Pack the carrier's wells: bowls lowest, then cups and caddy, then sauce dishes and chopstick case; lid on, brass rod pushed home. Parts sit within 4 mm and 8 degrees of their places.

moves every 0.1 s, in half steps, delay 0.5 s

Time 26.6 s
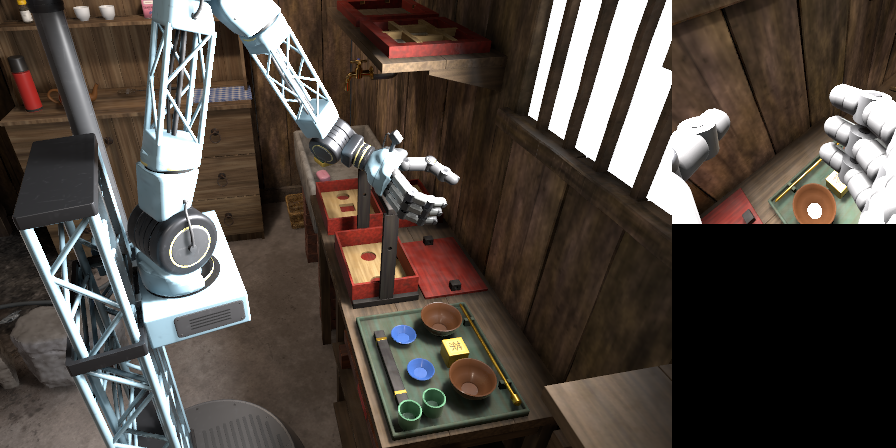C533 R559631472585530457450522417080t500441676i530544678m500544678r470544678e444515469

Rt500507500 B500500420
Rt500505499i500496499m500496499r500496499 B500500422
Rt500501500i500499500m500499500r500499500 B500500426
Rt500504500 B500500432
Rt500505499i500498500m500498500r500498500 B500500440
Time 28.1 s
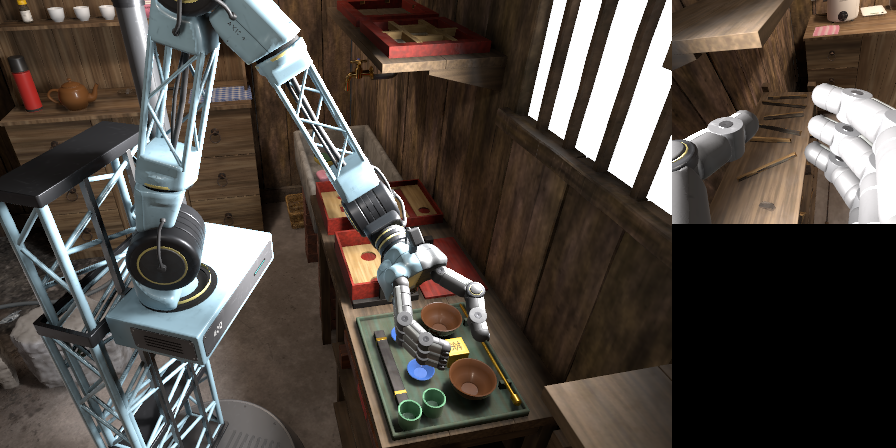C533 R546631372542530414410522464045t500465676i530533678m500533678r470533678e452515441

B459500500
B474500500
B490500503
B498500514
B501500530
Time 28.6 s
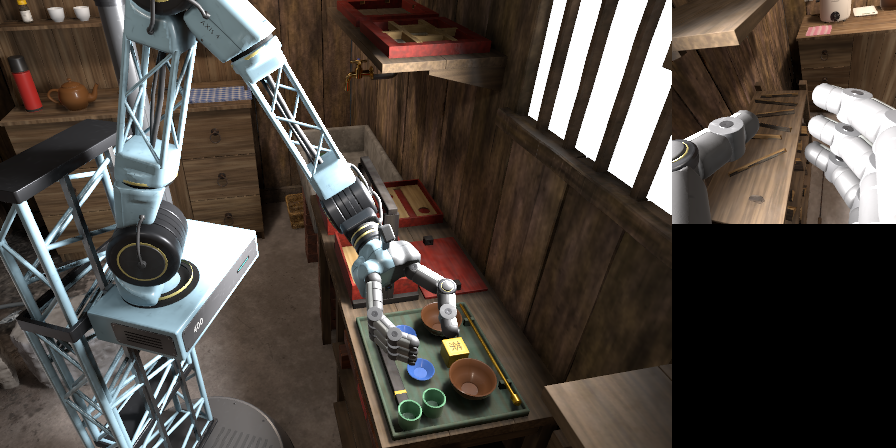C533 R531631378542530414410522464044t500465676i530533678m500533678r470533678e434515446

R499498502 B500500547
R499498504 B500500559
B500500567
B500500569
R501500502 B500500565
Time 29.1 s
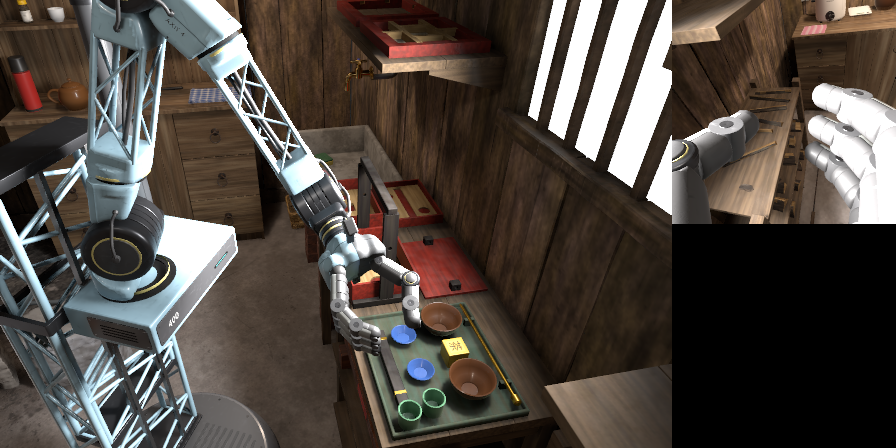C533 R524632383544530415410522462044t500465676i530533678m500533678r470533678e428515450

R500500500 B500500556
B500500543
B500500527
R499500496
R500500494
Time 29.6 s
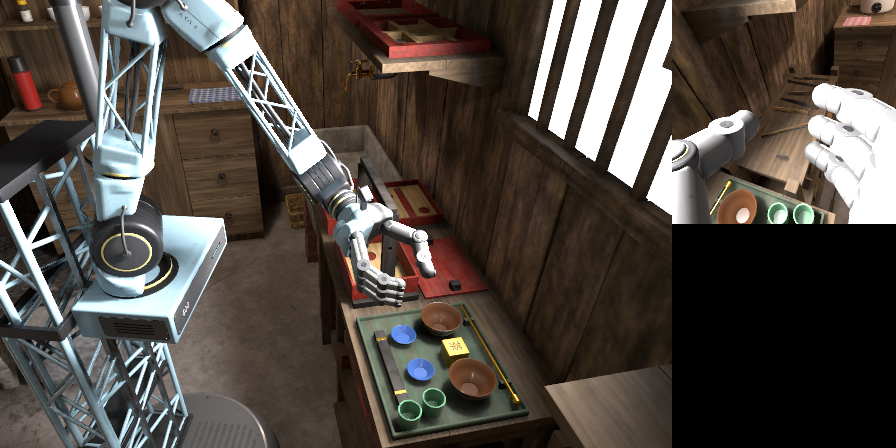C533 R535631416561530426421522444044t500465676i530533678m500533678r470533678e427515460

R501500496
hold
hold
R500498500
R499492498e500492500
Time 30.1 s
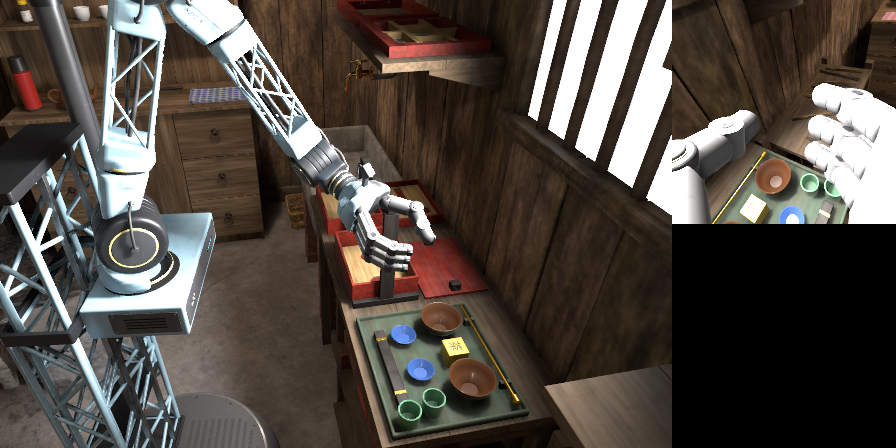C533 R537631433568530433427522435044t500465676i530533678m500533678r470533678e426515464

R499480498e500480500
R500468500e502468501
R500458500e500460500
R500450500e495454497
R500444500e490452494
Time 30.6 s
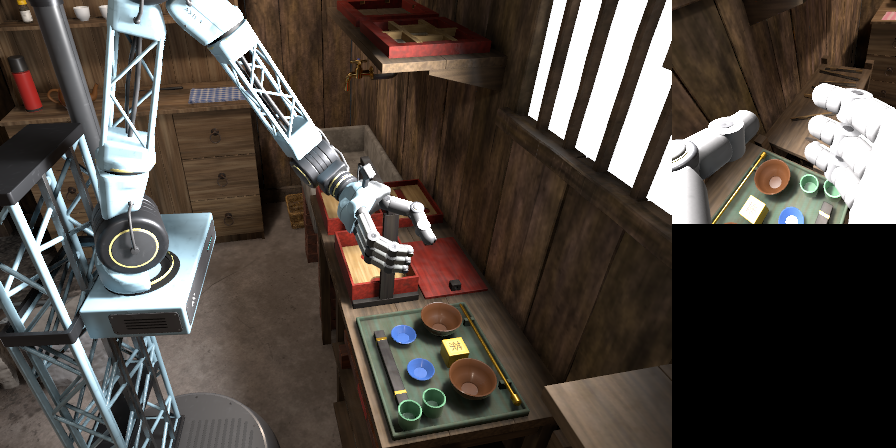C533 R537631432568530433427522435044t500465676i530533678m500533678r470533678e426514464

R500448500e495454497
R500454500e500454500
R500456500e502456501
R500456500e500456500
R500456500e502458501
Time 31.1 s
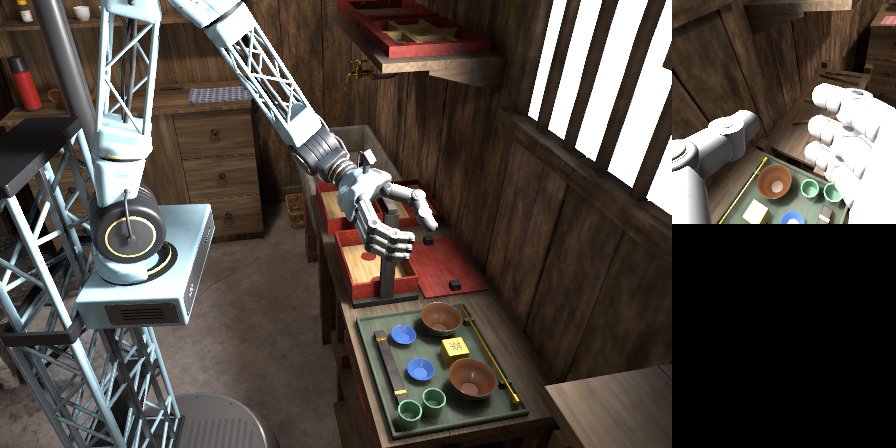C533 R537621432568530433427522435044t500465676i530533678m500533678r470533678e424504463

R500456500e502456501
R500454500e502454501
R499454498e502454499
R499454498e502454499
R500454500e500454500
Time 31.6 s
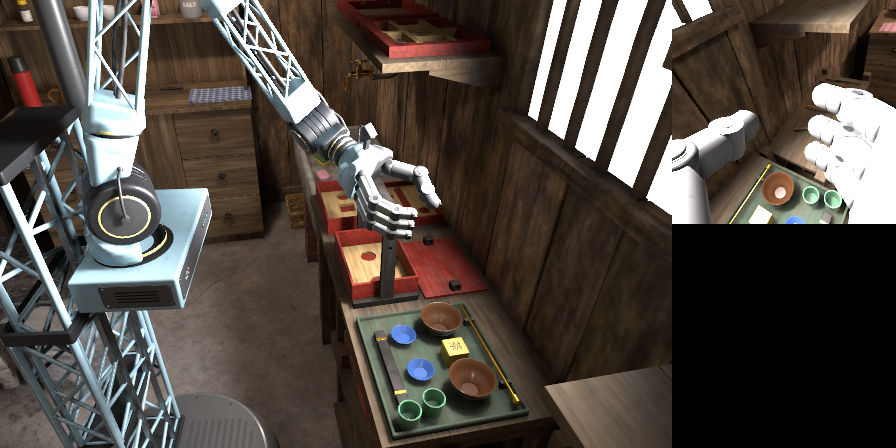C533 R537609432568530433427522435044t500465676i530533678m500533678r470533678e424493463

R501454502e501454502
R500454500e501456502
R500456500e502456501
R500456500e502456499
R500456500e502456499
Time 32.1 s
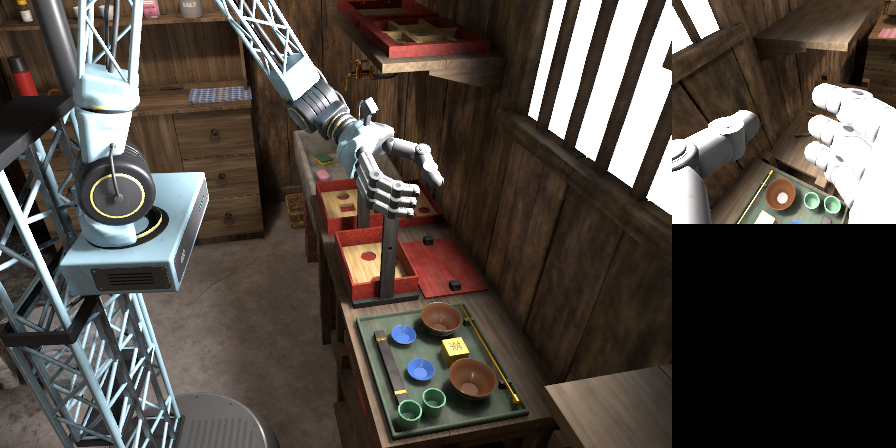C533 R537598432568530433427522435044t500465676i530533678m500533678r470533678e424481463

R499460498e505458503
R500470500e512462507
R500484500e512476505
hold
hold
